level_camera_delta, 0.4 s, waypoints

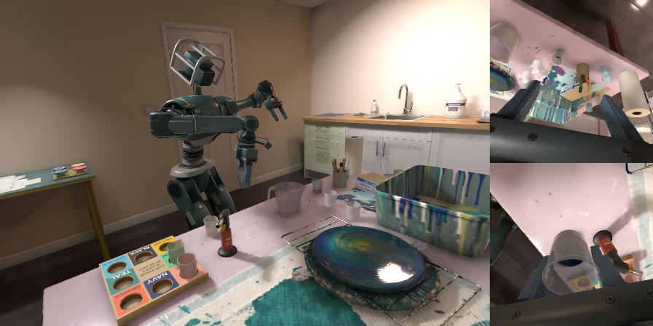R -26 313 923, -16 98 -7, 40 0 -92, 55. L 198 150 1466, 40 86 -31, 62 0 79, 87. Base. Camera 539, -2 26 96, 100 7 0

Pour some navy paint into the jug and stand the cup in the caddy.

R460498450500559501493 L500500500 B500500500
